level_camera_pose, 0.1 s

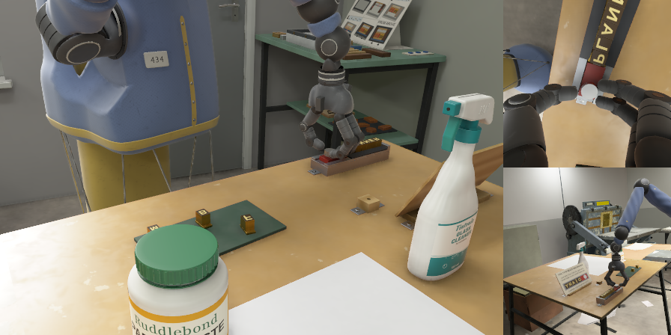R 200 410 1013, 7 100 5, 72 -1 -69, 29, tips 0 -26 158, 15 25 160, -15 25 160. Base. Camera 456, 1 41 91, 100 -2 0
R550603503507600505572499431029t500500500i500500500m500500500 B500500500

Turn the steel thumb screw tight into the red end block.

R550603503507600505571499430020t500505500i500495500m500495500
